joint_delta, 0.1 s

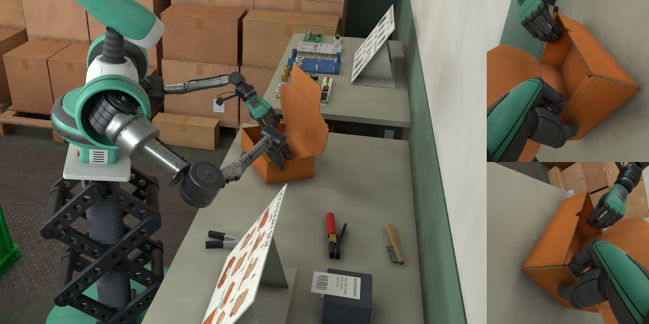R joints 62 36 -65 92 81 -49 -64, 554 -14 66, 44 12 -89, -14 99 6, 5, tips 15 34 124, 21 53 125, 5 54 126, -13 55 122, -27 50 110. L joints 27 44 -15 97 76 -63 -75, 563 244 67, 47 1 -88, -18 98 -8, 5, tips 15 -32 124, 20 -52 125, 3 -53 126, -13 -54 122, -28 -50 110. Torso joints 236. Base. Camera 157 -1586 993, 15 86 -49, 99 -16 2

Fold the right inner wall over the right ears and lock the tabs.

R482528491562424527610495t501513496i500494498m500495498r501496498l500501500 L528487488456533475434495t501487496i500506498m501505498r501504498l500501499 B500500500
